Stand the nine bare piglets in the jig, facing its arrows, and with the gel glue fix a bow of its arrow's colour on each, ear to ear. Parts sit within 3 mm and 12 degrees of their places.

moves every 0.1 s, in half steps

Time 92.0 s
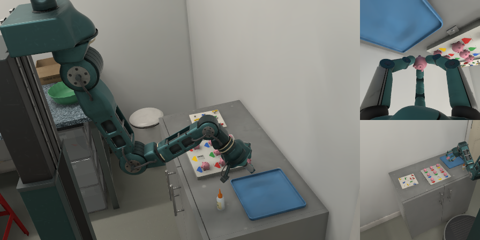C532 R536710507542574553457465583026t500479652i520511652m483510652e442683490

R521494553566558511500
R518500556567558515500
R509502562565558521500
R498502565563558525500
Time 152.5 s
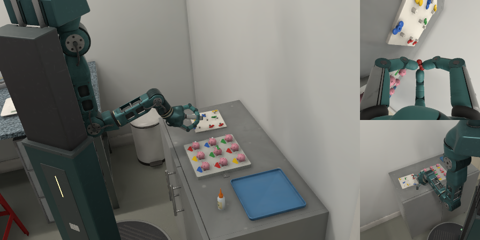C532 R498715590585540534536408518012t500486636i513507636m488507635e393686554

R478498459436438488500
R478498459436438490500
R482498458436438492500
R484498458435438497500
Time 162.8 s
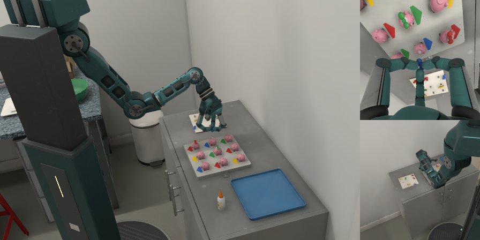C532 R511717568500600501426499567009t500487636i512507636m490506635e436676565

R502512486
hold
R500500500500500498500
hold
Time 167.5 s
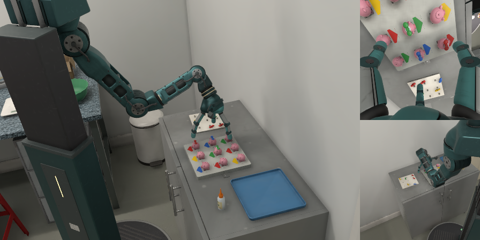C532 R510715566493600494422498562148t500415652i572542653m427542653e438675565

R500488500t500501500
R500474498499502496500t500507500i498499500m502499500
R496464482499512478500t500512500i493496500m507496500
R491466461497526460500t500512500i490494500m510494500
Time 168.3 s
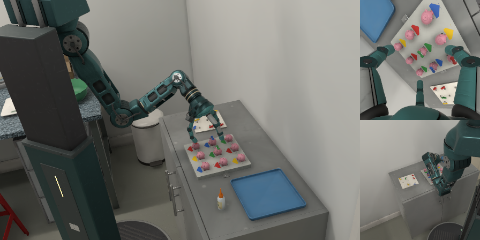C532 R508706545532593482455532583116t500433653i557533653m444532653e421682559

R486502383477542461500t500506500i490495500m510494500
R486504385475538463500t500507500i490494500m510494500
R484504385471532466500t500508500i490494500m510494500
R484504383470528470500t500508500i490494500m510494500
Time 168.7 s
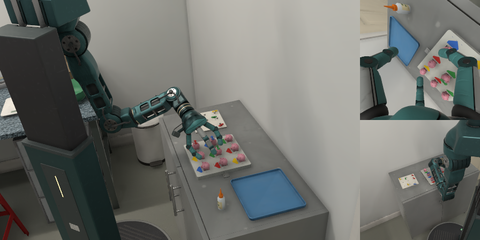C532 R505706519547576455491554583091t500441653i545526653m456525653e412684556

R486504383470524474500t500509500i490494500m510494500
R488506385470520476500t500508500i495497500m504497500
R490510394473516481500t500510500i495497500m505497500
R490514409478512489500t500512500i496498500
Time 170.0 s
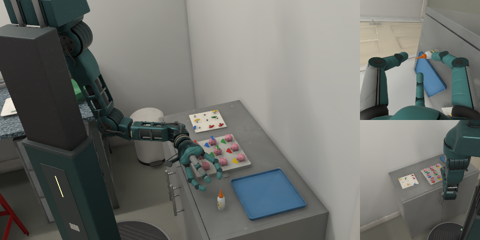C532 R502711485549550429516575564059t500462652i533519653m468519653e413684552

R517534479
R523546473
R522550469
R519546473
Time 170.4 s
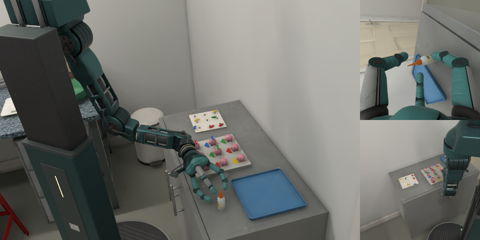C532 R506719479549550429516575564059t500462652i533519653m467519653e420682549

R512536484
R505524493
R500512498
R500506500
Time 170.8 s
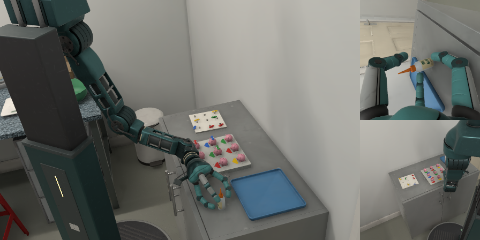C532 R508725477549550429516575564058t500462652i531518652m467519653e425681547

hold
Rt500503500i498499500m503499500
Rt500505500i496498500m504497500
Rt500505500
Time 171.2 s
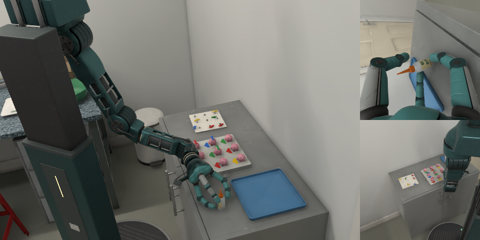C532 R508725477549550429516575564050t500466652i527516652m470517653e425681547

Rt500505500i496498500m504497500
R500500500500500498500t500505500i497498500m504497500
Rt500505500i496498500m504497500
Rt500505500i496498500m504497500
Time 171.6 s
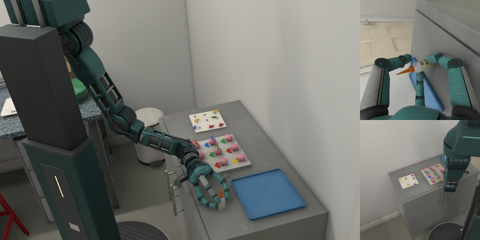C532 R508725477549550429516575564039t500472652i523514652m475514653e425681547

Rt500505500i496498500m504497500
Rt500505500i496498500m504497500
Rt500505500i496498500m505497500
Rt500505500i496498500m505497500
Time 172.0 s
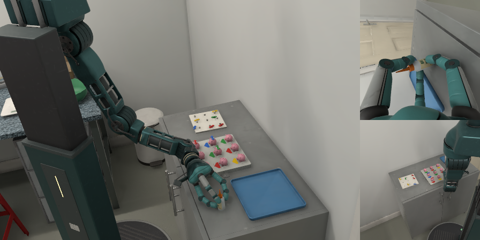C532 R508725477549550429516575564029t500478652i520511653m479512653e425681547

Rt500505500i501500500m500500499
Rt500501499i497498499m504498498
Rt500502498i495497497m506496497
Rt500503499i494497498m507496498
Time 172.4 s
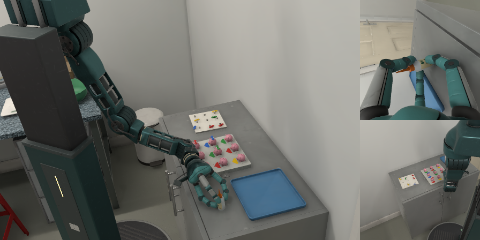C532 R508725477549550429516575564027t500479652i519511652m480512652e425681547

Rt500503499
Ri496498499m506497498
hold
hold
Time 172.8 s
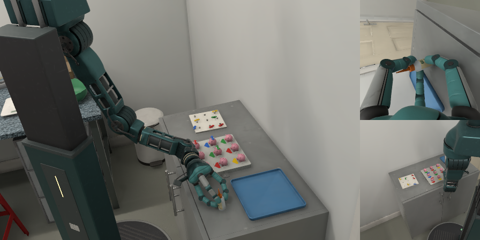C532 R508725477549550429516575564027t500479652i518510652m480512653e425681547

R500488500
R500474500502500498500
R500454500504500485500
R498440500510502470500
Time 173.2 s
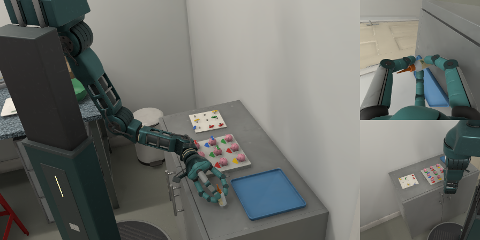C532 R508718477553548430522572566026t500480652i517510652m480512653e422682548

R498426500517502447500
R503416504524500426500
R516412514529496417500
R534418530535492419500
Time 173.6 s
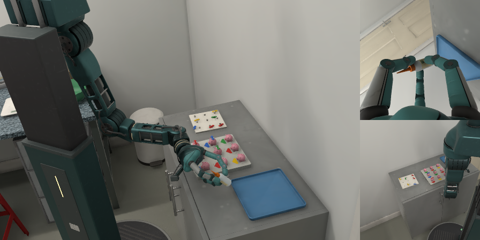C532 R510700480574527438550538577026t500480652i517510652m480512653e415684549

R559440549542488424500i498500499m506496498
R577464562547484429500
R586484571550484435500
R585496575555484442500
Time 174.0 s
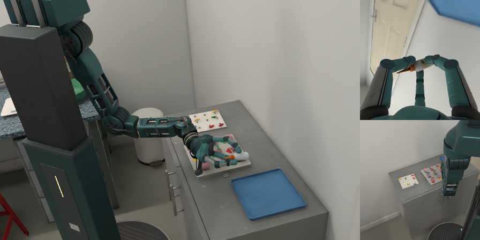C532 R527693493588504453547482586026t500480652i518510652m480512653e419683550

R581502580557486446500
R574502587561488447500
R562502597564488451500
R548500604564490453500
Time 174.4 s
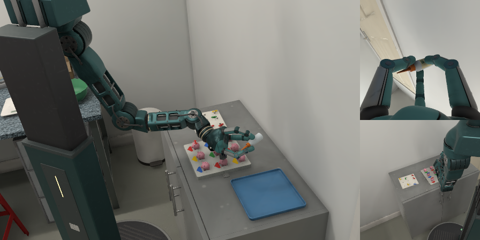C532 R542693513591490459524432569026t500480652i518510652m480512653e428680553

R531500611569492456500
R518500615571492458500
R497500615573494460500
R481500614576496462500i498500500m506496497
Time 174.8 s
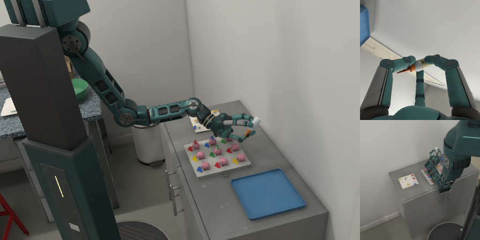C532 R544693537588484455495403524026t500480652i518510652m480512653e428680558

R467500611578496465500
R458508607581496471500
R458528594580500481500
R462550580578504492500
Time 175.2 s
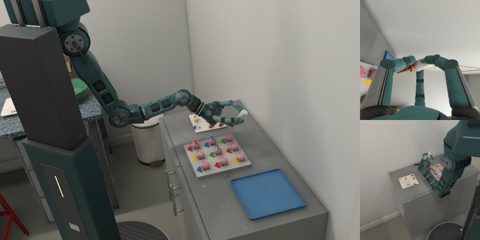C532 R536697559586497449478408467026t500479652i518510652m480511653e420682562

R475566554565510501500i498500499m505495498
R488568530551514507500i498500499m505495498
R497552510536512509500i498500499m505495498
R500532502523508507500i498500500m505495498
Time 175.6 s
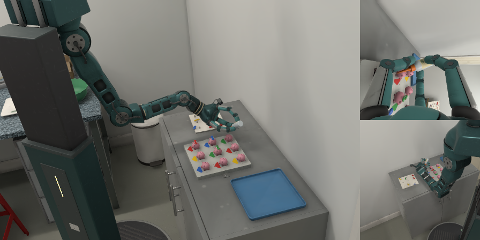C532 R533710565581519444477424440026t500480652i518510652m480512653e420682564

R500514500510504503500i498501500m505495498
Ri498501499m505495497
R500500500500500500500i498501499m505495497
Ri498501499m505495497
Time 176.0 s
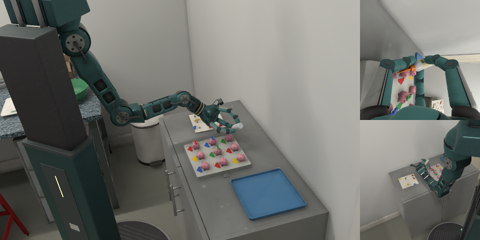C532 R533712565580522444477425438026t500479652i518510652m480511653e421682564

R500500498i498501500m505495498
R499502494i498501500m505495498
R498506488t500503499i498501500m505495498
R498508486i498501500m505495498
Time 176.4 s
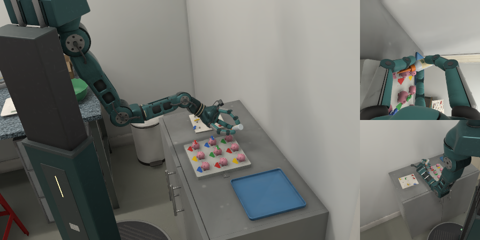C532 R533712563580522444476425438026t500480652i518510652m480512653e421682563

R498508488i498501500m505495498
R501508490i498501499m505495497
R503508492i498501499m505495497
R503506494i498501499m505495497
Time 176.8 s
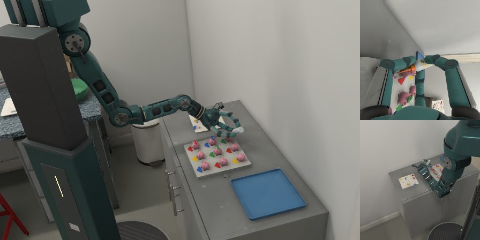C532 R533714561580522444477425438026t500480652i518510652m480511652e420682562

Ri498501500m505495498
Ri498501500m505495498
Ri498501500m505495498
R500498500i498501500m505495498
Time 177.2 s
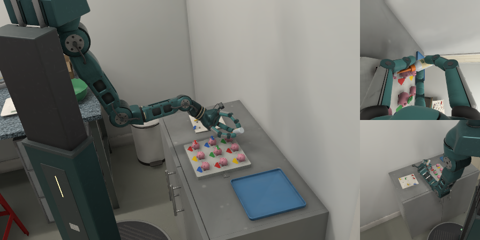C532 R533714561580522444477425438026t500480652i518510652m480512653e420682562

R500490500i498501499m505495498
R501482496i498501499m505495498
R507482475i498501499m505495498
R512486452i498501500m505495498
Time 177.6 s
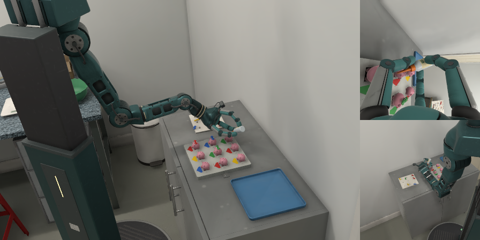C532 R534711557580522444477425438026t500480652i518510652m480512653e420682562

R514494440i498501500m505495498
R516498441i498501500m505495498
R511506460i498501499m505495497
R505510479i498501499m505495497
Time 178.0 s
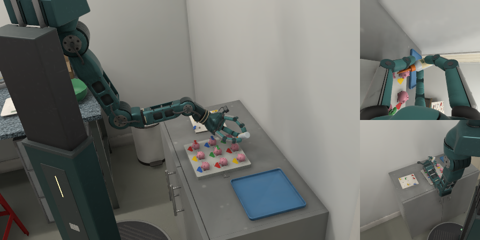C532 R537712547580522444477425438026t500480652i518510652m480511653e421682559

R501510492i498501499m505495497
Ri498501500m505495498
Ri498501500m505495498
Ri498501500m505495498
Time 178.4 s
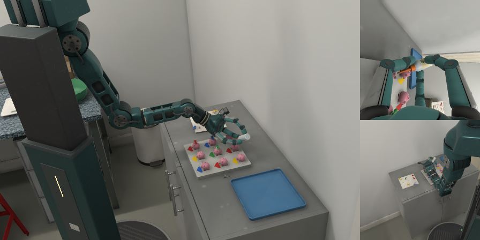C532 R537712546580522444477425438026t500480652i518510652m480511653e422682559

Ri498501500m505495498
R500502498i498501500m505495498
R497504496i498501500m505495498
R499508492i498501499m505495497
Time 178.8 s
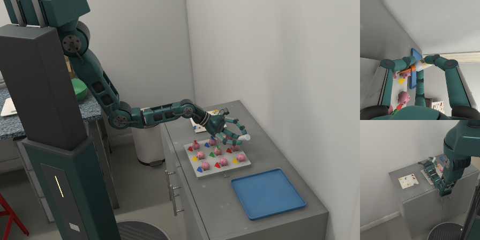C532 R537713546580522444477425438026t500480652i518510652m480511653e422682558

R501508490i498501499m505495497
R503506494i498501499m505495497
R502502498i498501500m505495498
Ri498501500m505495498
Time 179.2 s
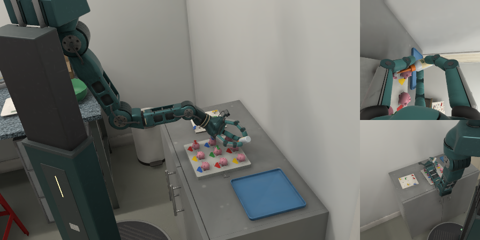C532 R537714545580522444477425438026t500480652i518510652m480511653e422682558

Ri498501500m505495498
Ri498501500m505495498
R500490498i498501499m505495498
R501482494i498501499m505495498
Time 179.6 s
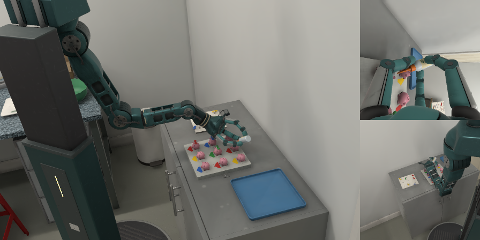C532 R537713544580522444476425438026t500480652i518510652m480512653e422682558

R506482473i498501499m505495497
R511488450i498501500m505495498
R516494437i498501500m505495498
R514500440i498501500m505495498
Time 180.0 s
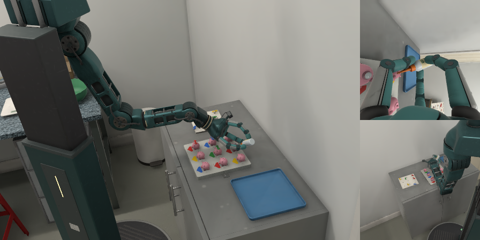C532 R540711534580522444477425438026t500480652i518510652m480511653e423682556

R510506456i498501499m505495497
R505510477i498501499m505495497
R501508492i498501499m505495497
Ri498501500m505495498
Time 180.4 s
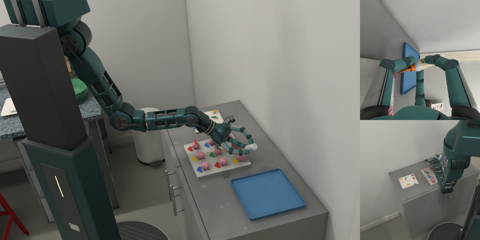C532 R541712529580522444477425438026t500480652i518510652m480511653e425681554

Ri498501500m505495498
Ri498501500m505495498
Ri498501500m505495498
R500504498i498501500m505495498
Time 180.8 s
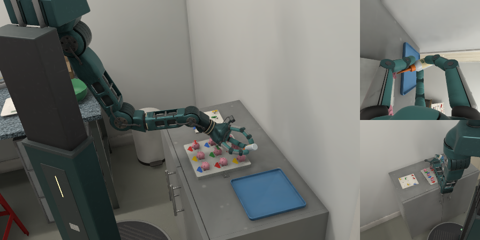C532 R541712529580522444477425438026t500480652i518510652m480511653e425681554

R499506492i498501500m505495498
R501508490i498501499m505495497
R503508490i498501499m505495497
Ri498501499m505495497
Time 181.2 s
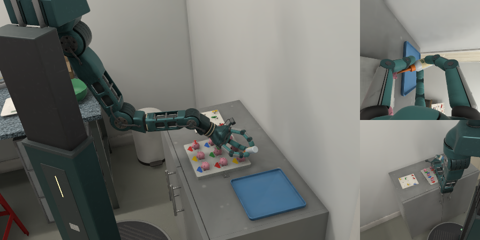C532 R541714527580522444477425438026t500479652i518510652m480511653e425681553

Ri498501500m505495498
R500500500i498501500m505495498
Ri498501500m505495498
R500498500i498501499m505495498
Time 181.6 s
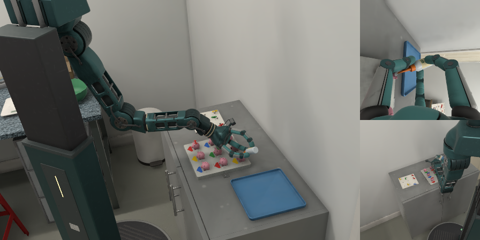C532 R541714527580522444477425438026t500480652i518510652m480511653e425681553

R500486500i498501499m505495498
R500472498496500501500i498501500m505495498
R501458494474492502500i498501500m505495498
R508448485450484503500i498501500m505495498
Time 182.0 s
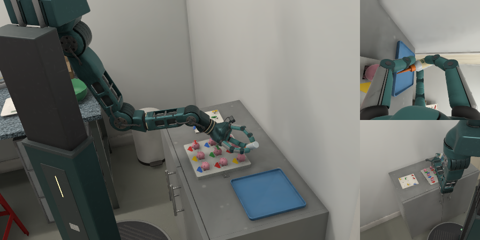C532 R542707527582515445479418447026t500480652i518510652m480511653e425681553

R521454459429482512500i498501499m505495497
R531464433418482523500i498501499m505495497
R535482417416484534500i498501499m505495497
R530494409417486542500i498501500m505495498
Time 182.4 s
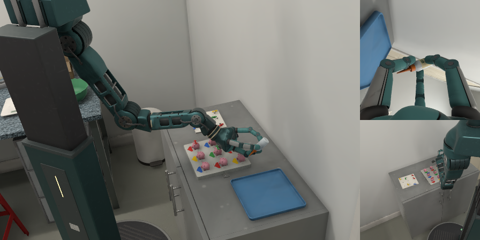C532 R548701512588500452501400501026t500479652i518510652m480511653e431679551

R512498408420488547500i498501500m505495498
R490498409420490549500i497501500m505495498
R460498415422490551500i497501500m505495498
R437498426422490553500i498501500m505495498
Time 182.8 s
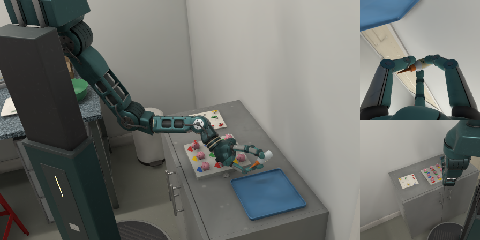C532 R544701494591507458532424556026t500480652i518510653m480511653e435676545

R421498438425492555500i498501499m505495498
R415498451425494557500i498501499m505495497
R410498462427496560500i498501499m505495497
R409502468432500564500i498501499m505495497
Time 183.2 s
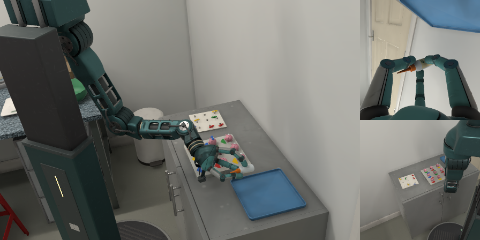C532 R526701483586523455549482585026t500479652i518510652m480511653e424681546

R416514473436502567500i497501500m505495498
R424530476441500573500i497501500m505495498
R441548482448500578500i497501500m505495498
R460562489454500581500i498501499m505495498
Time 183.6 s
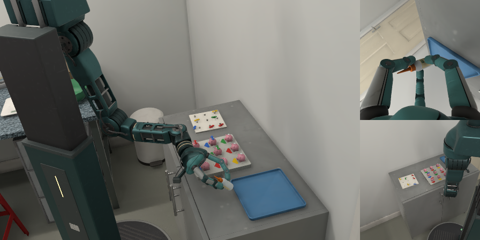C532 R510709478567545441541544580026t500480652i518510653m480511653e417683548

R481564494460496578500i498501499m505495498
R494560499467494571500i498501499m505495498
R500546500477496554500i497501499m505495497
R500528500486498534500i497501499m505495497
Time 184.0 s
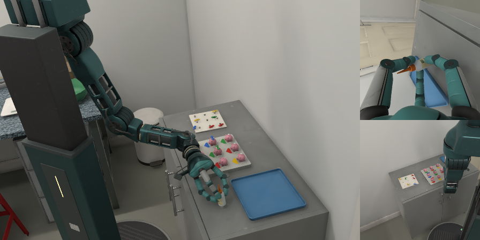C532 R508721477545557431511573568026t500480652i518510652m480511653e423681547

R500512500494498515500i497501500m505495498
Ri498501500m505495498
Ri498501500m505495498
Ri498501499m505495497
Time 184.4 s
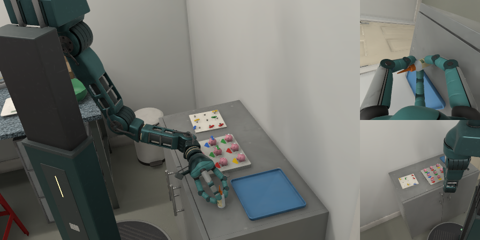C532 R508722477543558431508574567026t500480652i518510652m480511653e424681547

Ri498501499m505495497
R500506502504500501500i498501499m505495498
R500510502506500503500i498501500m505495498
R500512502i497501500m505495498
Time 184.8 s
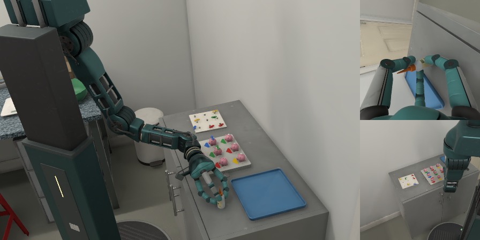C532 R508723478542560432507572569026t500480652i518510652m480511653e425681547

R500512502t500502499i498501499m504496498
Rt500501500i499500500m501499500
R500502500t500499500i501500500m499500500
Rt500499500i501501500m499501500
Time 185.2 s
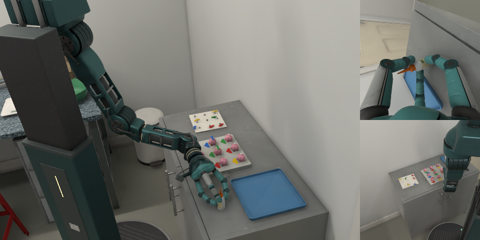C532 R508725478542560432507572569028t500479652i518510652m479512653e425681547

Rt500498500i502501500m498501500
Rt500497500i503502500m498501500
Rt500494500i506503500m495503500
Rt500489500i510506500m492505499
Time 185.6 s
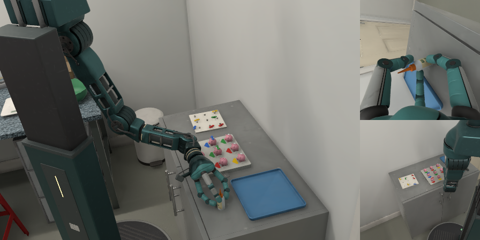C532 R508725478542560432507572569037t500474652i523513652m476514653e425681547

Rt500489500i510506500m492505499
Rt500492500
hold
hold
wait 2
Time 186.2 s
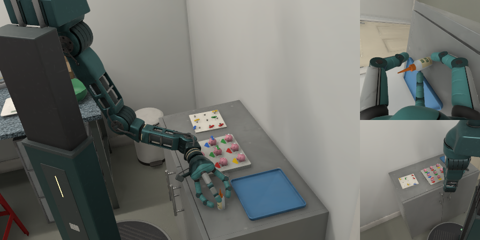C532 R508725478542560432507572569056t500464652i531518652m469518652e425681547

R498490500t500494500i505503500m495503500
R494478503t500490500i509505500m491505500
R488460514
R481446525
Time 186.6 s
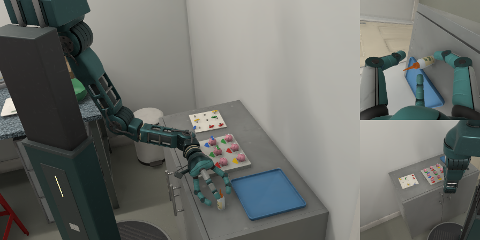C532 R507720479542561432507572569072t500455652i538522652m462522652e422682548

R478440531
R478444531
R483458524
R490474515
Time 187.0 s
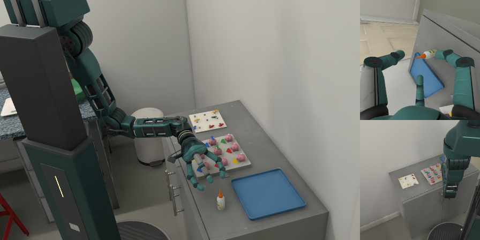C532 R502709485542561433507572569076t500454652i540523652m460523652e415684551

R497486506
hold
hold
hold
Rt500498501i502501501m498501501
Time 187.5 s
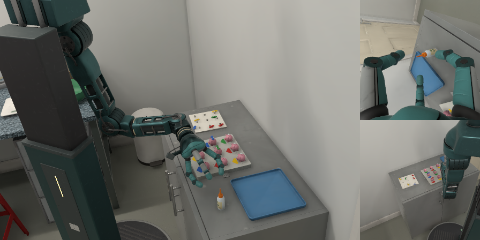C532 R502707486542560432507572569076t500454653i540523652m460523652e414684551

Rt500489503i510506503m490506503
Rt500476502i521512502m479512502
Rt500470500i527516500m473516500
Rt500476497i523513497m477513497
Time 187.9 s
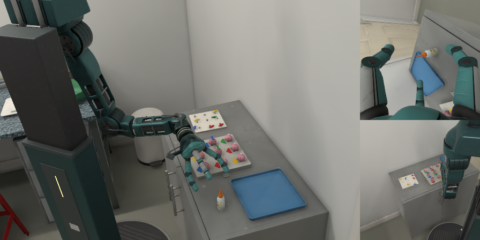C532 R502707486542560432507572569133t500425655i565537655m435537655e414684551

Rt500486497
Rt500493498
hold
Rt500499500
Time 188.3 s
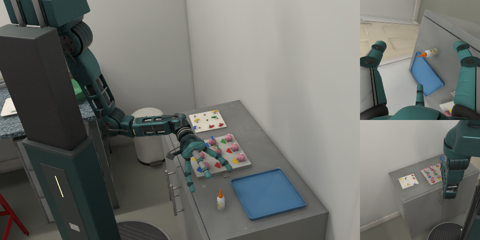C532 R502707486542560432507572569148t500415652i573542652m427542652e414684551

R500496500t500512500i495497500m505497500
R499484504502500498500t500514500i490494500m510494500
R501478522503496495500t500511500i490494500m510494500
R504482556507490495500t500507500i490494500m510494500
